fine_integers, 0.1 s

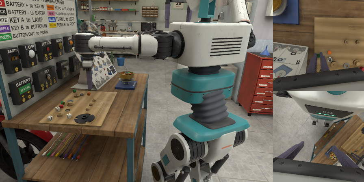R 305 -21 1222, 0 0 -100, 0 100 0, 128. L 489 451 864, 0 0 -100, -94 35 0, 13. Base. Camera -633 664 1264, 85 -40 -36, -42 -91 1
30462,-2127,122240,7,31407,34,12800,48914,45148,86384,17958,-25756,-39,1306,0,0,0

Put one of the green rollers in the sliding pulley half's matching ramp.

30465,-2150,122204,12,31408,36,12800,49485,42828,88889,18098,-25610,2,797,2,4,1
